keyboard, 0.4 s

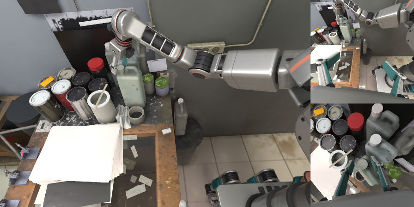R -203 545 653, -32 92 24, 60 0 80, 61. L 104 406 46, -5 57 82, 98 20 -8, 144. Camera 828, -5 79 61, 100 6 0

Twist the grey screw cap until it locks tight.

R> a1
